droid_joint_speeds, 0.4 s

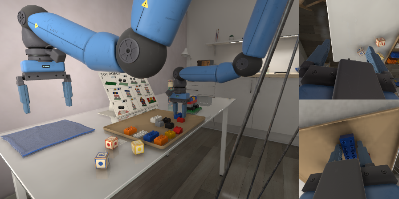R joints 3 9 81 0 -90 80, 489 -238 23, 0 0 -100, -99 -12 0, 41. L joints 20 19 96 0 -115 -20, 509 373 183, 0 0 -100, 0 -100 0, 94. Torso joints 714. Base. Camera -17 484 276, 70 -69 -19, -70 -71 -3

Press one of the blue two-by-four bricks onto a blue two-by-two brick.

[0.00, 0.00, -0.01, 0.00, 0.01, 0.02, 0.99, 0.00, 0.00, 0.00, 0.00, 0.00, 0.00, 0.00, 0.000, 0.000, 0.000, 0.000]
